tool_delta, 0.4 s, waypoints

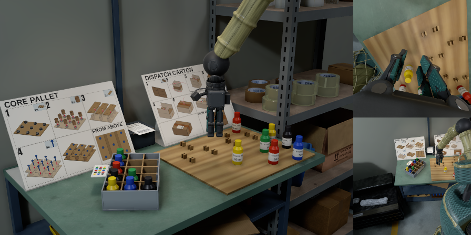R 128 526 1381, 0 100 0, -2 0 100, 36. Base. Camera 670, 0 33 94, 100 0 0

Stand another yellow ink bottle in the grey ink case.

R415512509500500501500 B500500500
